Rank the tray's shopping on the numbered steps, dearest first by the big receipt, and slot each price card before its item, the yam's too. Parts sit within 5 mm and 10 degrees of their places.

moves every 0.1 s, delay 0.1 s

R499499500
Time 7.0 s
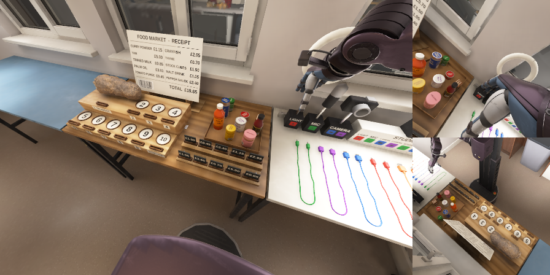C551 R568561335500600500535500594081t513490603i518589604m503590605r489590602l476588586e597514255 E520551

hold
Ri501500500r500491501l500498501
R498500499m501500500r500464495l502480506
Ri502500500m502500500r502446473l505455497
Rr502456456l506448473
Rl504466460
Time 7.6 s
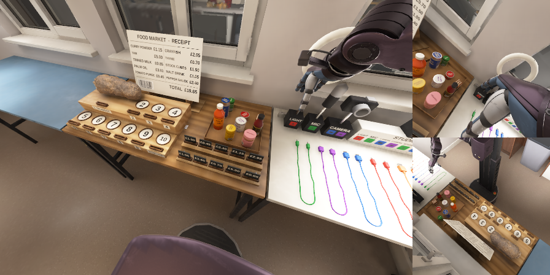C551 R568561335500600500535500594081t513490603i519589604m504590605r489555597l478567591e597514255 E520551

hold
Rl500500487
Rr500500498l501500498
R499496500r500500498l500500498
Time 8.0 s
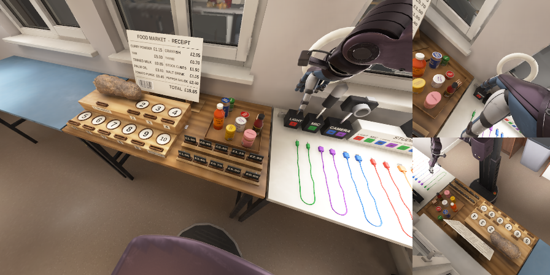C551 R568561335500600500535500594081t513489603i520589604m505590605r491533559l482533552e597514255 E520551

R499490500e500491500
R498481500r500500498e500482500
R498474499r500500498e500475499
R498472499e500475499
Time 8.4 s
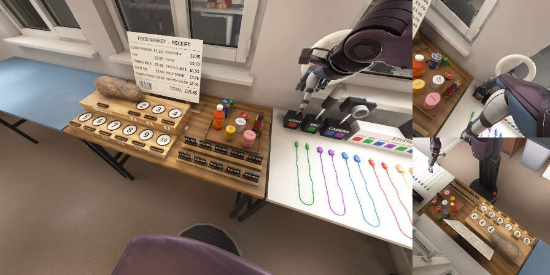C551 R568560335500600500535500594081t513489603i520589604m505590605r491533557l482533551e597514255 E520551

R499473499e500476499
R499478500e501478500
R499486500e501482500
Re501490500
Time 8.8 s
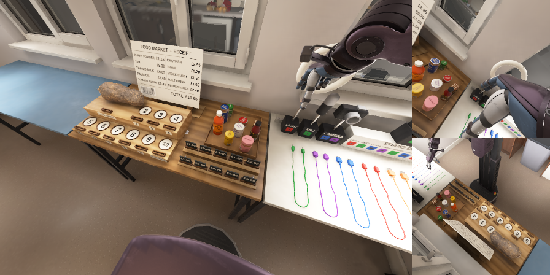C551 R568559335500600500535500594081t513489603i520589604m505590605r491533556l482533550e597514255 E520551

hold
hold
hold
hold
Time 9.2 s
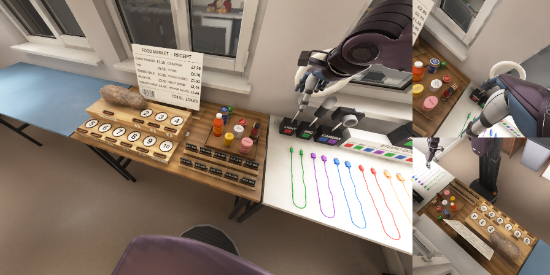C551 R568561335500600500535500594081t513489603i520589604m505590605r491533556l482533550e597514255 E520551

hold
B502504503
B505511509
B510521517
B514530524
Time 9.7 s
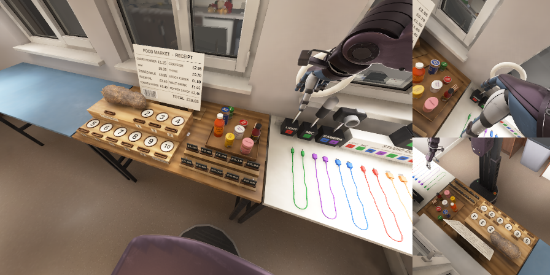C551 R568561335500600500535500594081t513489603i520589604m505590605r491533556l482533550e596514256 E520551

B518538530
B520545536
B523552542
B525557546
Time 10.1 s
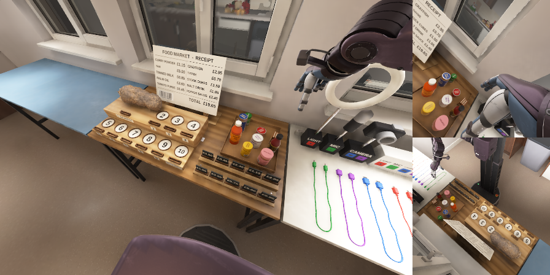C551 R568561335500600500535500594081t513489603i520589604m505590605r491533556l482533550e596514256 E520551

B527561549
B527564550
B528566552
B528565552
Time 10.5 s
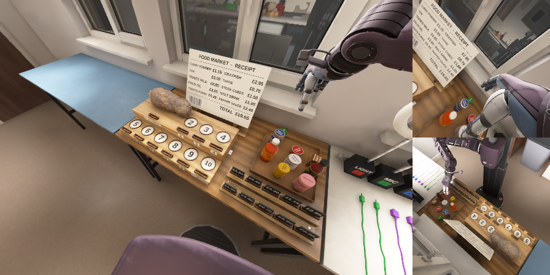C551 R568561335500600500535500594081t513489603i520589604m505590605r491533556l482533550e596514255 E520551

B527563551
B526560548
B525556545
B522550541
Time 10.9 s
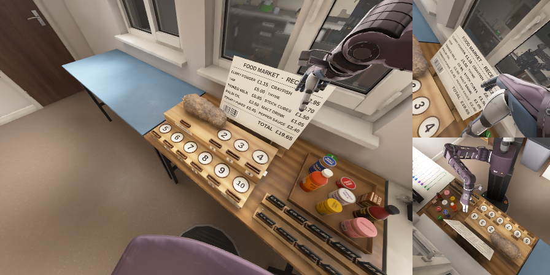C551 R568561334500600500535500594081t513489603i520589604m505590605r491533556l482533550e597514254 E520551

B520544536
B517537530
B513529523
B509520516
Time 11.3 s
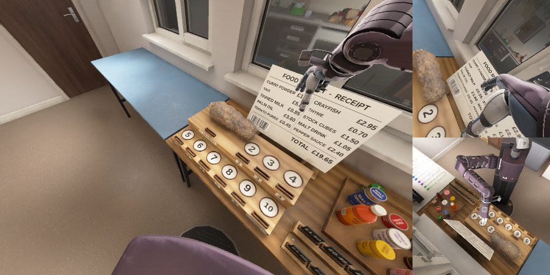C552 R568561334500600500535500594081t513489603i520589604m505590605r491533556l482533550e598514254 E520551

B505510508
hold
hold
hold
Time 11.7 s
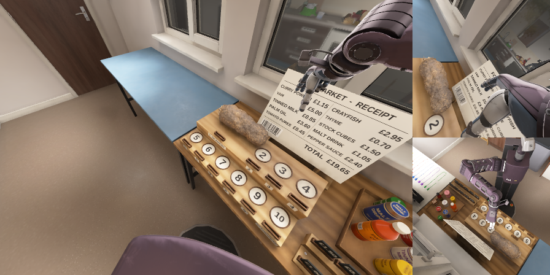C552 R568560334500600500535500594081t513489603i520589604m505590605r491533556l482533550e598514254 E520551

hold
hold
hold
hold
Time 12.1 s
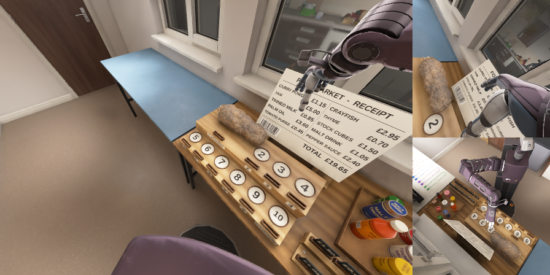C551 R568561335500600500535500594081t513489603i520589604m505590605r491533556l482533550e597514255 E520551

hold
E492500
E469499
E436499
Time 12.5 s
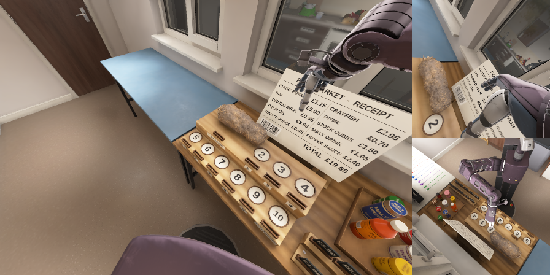C551 R568561335500600500534500594081t513489603i520589604m505590605r491533556l482533550e597514256 E520551

E403498
E379498
E370497
E377498
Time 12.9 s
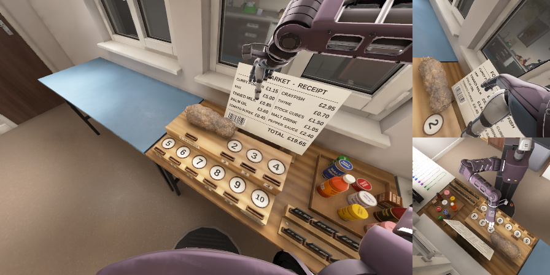C551 R530561352500600500502500600081t513489603i520589604m505590605r491533556l482533550e583514286 E501551

E401498
E436499
hold
hold
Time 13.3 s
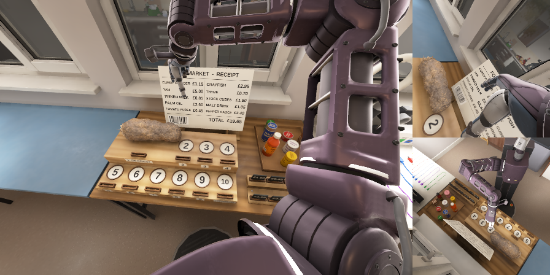C551 R474561353500600500458500591081t513489603i520589604m505590605r491533556l482533550e550514317 E475551

hold
hold
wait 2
R510499499t500504501i500495501m500495500
R523500500t500512501i500485501m500488500
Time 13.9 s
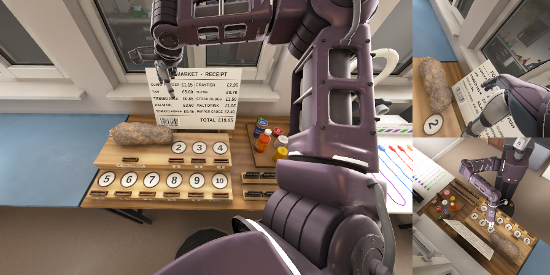C551 R468561351500600500453500589081t513489603i520589604m505590605r491533556l482533550e547514319 E472551

R538506501t500511501m500488500
R547514502501500500500t500513500i500489500m500488500
R552519502501501500500t500511500i500496500m500489500
R553521502502501500500t500505500i500495500m500495500e551525486
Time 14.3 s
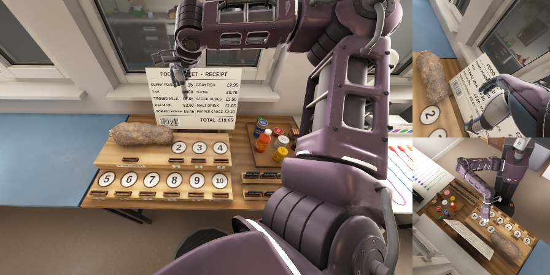C551 R481563352500600500454499589061t513502605i520574605m505577605r491533556l482533550e559519318 E472551

R552522501502501501500t500505500i500496500m500495500e549528482
R552523501t500512499i500495500m500496499r500501499l501500499
R553524501501502500500t500502500i500499500m500498500
R552524502501502500500t501513499i500493500m500493499r500500499
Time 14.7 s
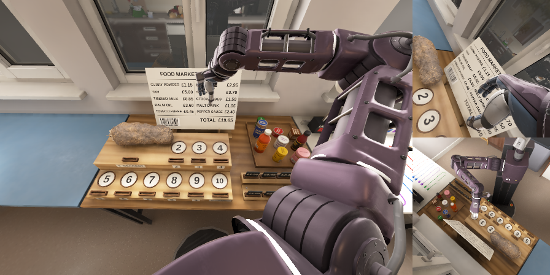C551 R502572353498600503455497589046t513511604i520569605m505569605r491534556l482533550e579530311 E472551

R551524502502501500500t500496500i500501500m500501500r500500501
R551524503502501501500i500501500l500500501
R551525502
R551525502501502500500
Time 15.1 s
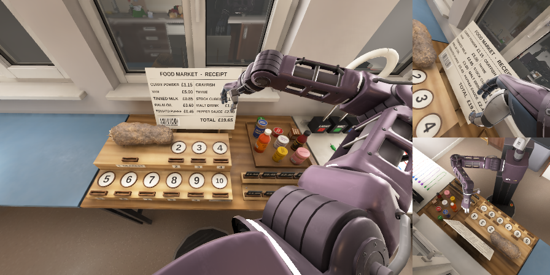C551 R523582355497600505456494590041t513514604i520567606m505567605r492534556l482533550e594547300 E472551

R551525502502501500500r500500499
R551525503502501500500
R551526503502501500500
R550527503501502500500
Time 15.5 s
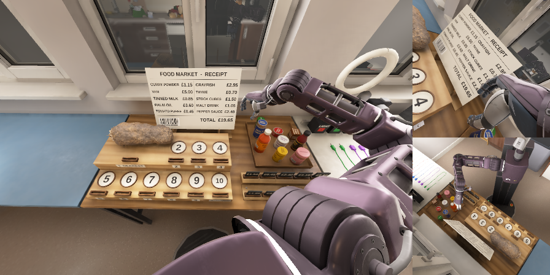C551 R543592356496600507458492590045t513511604i520568606m505569605r492534556l482533550e602561285 E472551

R549528502501501500500e506522470
R548528503501501500500e504519474
R542528502e502515480
R534527502e501510486
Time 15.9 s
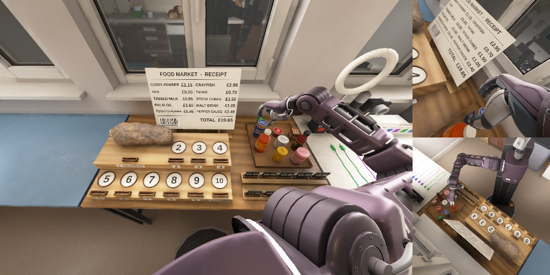C551 R563603357495600509459490591046t513511604i520568606m505569605r492534555l482533550e605570273 E472551

R520523501
R510519501
R502510500
hold
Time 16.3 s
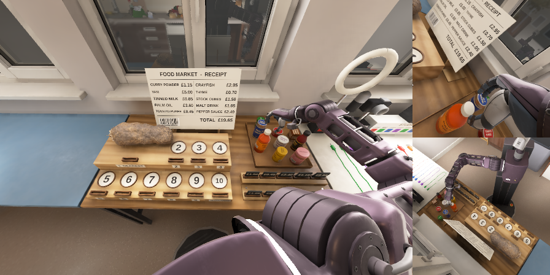C551 R573613358496599509459490591046t513511604i520568606m505569605r492534555l482533550e605573270 E472551

R498500500
hold
hold
R497506502501500500500
R496513503t500506500i500494499m500495500
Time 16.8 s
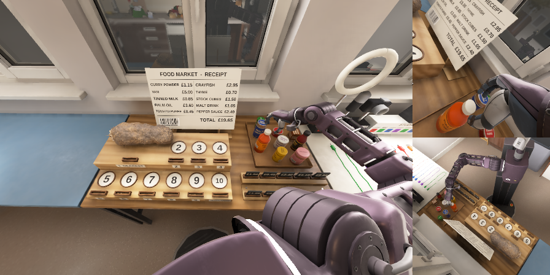C551 R573614358496600509459490591046t513511604i520568606m505569605r492534555l482533550e605572270 E472551

R496518503t500512500i500488499m500489500
R498518502500501500500t500512500i500488500m500489500
R499515501t500510500i500490500m500489500
R499511500t500503499i499500500m500499500l500500499e499504501
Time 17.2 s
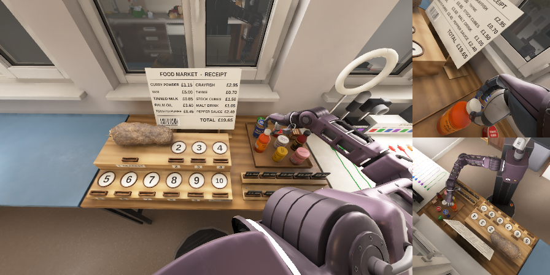C551 R573620359496599510460489591027t513519604i520558605m505560605r492534555l482533550e605572271 E472551

R499507499t501511497i499497499m500498499r500500498l500500498
Rt502519494i499494498m500495497
R499502500t502519494i499491497m500493497r500500497l501500498
Rt502520494i499488497m500490497l501501498
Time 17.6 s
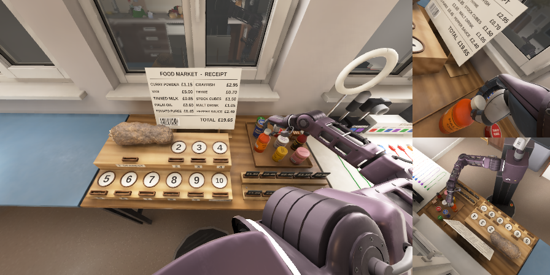C550 R573622359496599510460489591023t513522604i520558605m505558605r492534554l482533549e605573271 E472551

Rr500500498
Rr500500498l500500498
Rr500500498l500500498
R499495500
R499484500r500500498l500500498
R493471500
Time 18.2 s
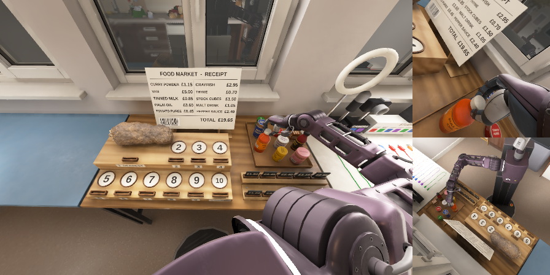C551 R573621359496599510460490591023t513522604i520557605m505557605r492534550l482533545e605573271 E472551

R483461498e500496503
R469460496500499500500r500501498l500501499
R457465495500498500500
R448472494500496500500
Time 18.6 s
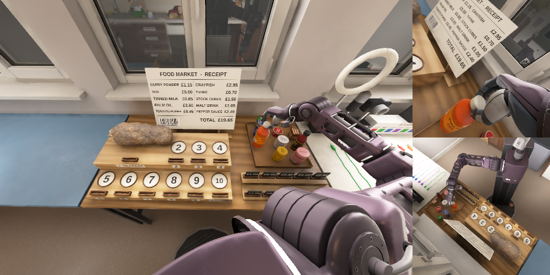C551 R565608358495599510460489591023t513522604i520557605m505557605r492534548l482534544e605571272 E472551

R444477493500495500500
R442480493500493500500
R441483493500493500500
R441486493500493500500
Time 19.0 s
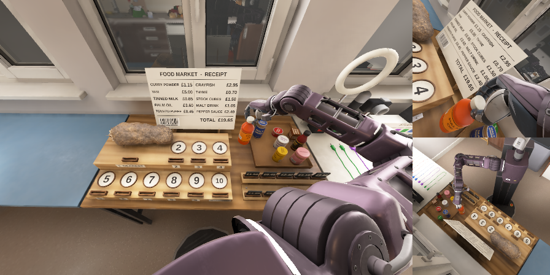C551 R543599356495599509453489588023t513522604i520557605m505557605r492534548l482534543e603564281 E472551

R440487493500493500500
R440487493500493501500
R440488492500493501500
R440488492500493501500
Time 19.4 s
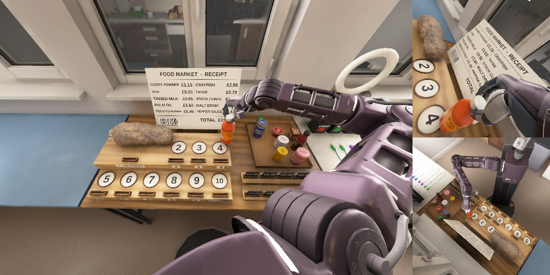C551 R520594353494599509445489583023t513522604i520557605m505557605r492534548l482534543e597552296 E472551

R440490492500493500500
R440490492500493500500
R440492492500493500500
R441493493500493501500
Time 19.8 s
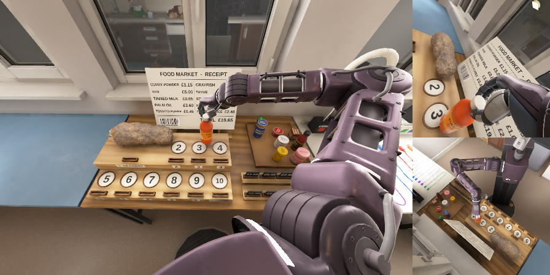C551 R497591350494599508437490577023t513522604i520557605m505557605r492534548l482534543e582541312 E472551

R440496492500494501500
R444501492500495500500
R451507493e453494518
R464512495e465501513
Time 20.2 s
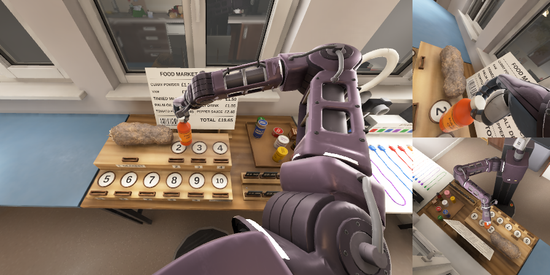C551 R474591348493600507431490572023t513522604i520557605m505557605r492534548l482534543e562535323 E472551

R480516496501500501500e480506508
R493513497e492508504
R499507498e499504501
hold
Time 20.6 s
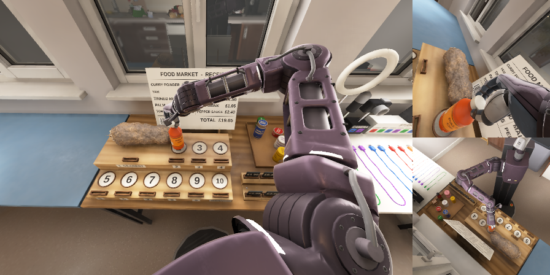C551 R467596347493599507431490572023t513522604i520557605m505557605r492534548l482534543e552537327 E472551

hold
hold
R500498499
hold
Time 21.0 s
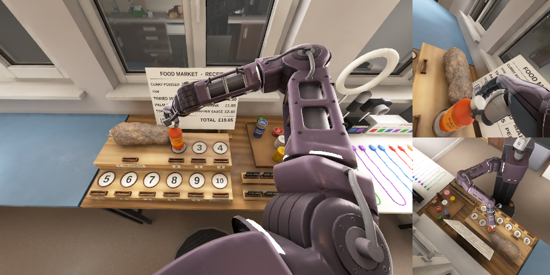C551 R467596347493599508431489572023t513522604i520557605m505557605r492534548l482534543e552537327 E472551

R500499499
R499501498
R499502498
R499502498
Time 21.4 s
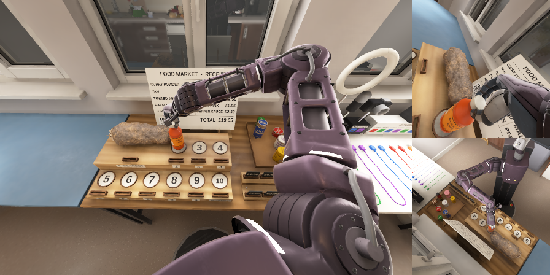C551 R467597347493599508431489572023t513522604i520557605m505557605r492534548l482534543e552537327 E472551

R499502499
R499502499499500499500
R499503499
R498503498
